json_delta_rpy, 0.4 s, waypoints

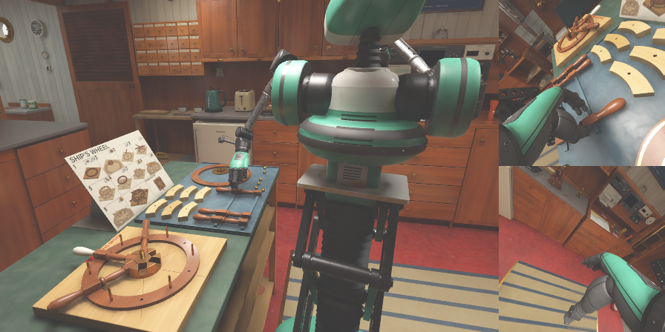R 596 14 471, 0 0 -100, 100 0 0, 96, tips 15 -12 123, 21 106 124, 4 106 125, -13 107 122, -28 104 102. L 148 483 61, 0 0 -100, 98 20 0, 26, tips 15 -26 125, 24 -67 126, 6 -68 126, -10 -40 66, -21 -39 59. Base. Camera -876 -70 558, 85 40 -34, 42 -91 -2

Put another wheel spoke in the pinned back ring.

{"right": {"position": {"x": 0.1, "y": 0.3, "z": 0.0}}, "left": {"position": {"x": 0.0, "y": 0.3, "z": -24.7}, "thumb": {"thumb_x": 0.1, "thumb_y": -0.1, "thumb_z": 0.0}, "middle": {"middle_x": 0.0, "middle_y": 0.6, "middle_z": -0.1}, "ring": {"ring_x": 0.0, "ring_y": 0.1, "ring_z": 0.0}, "little": {"little_x": 0.0, "little_y": 0.2, "little_z": 0.0}}}
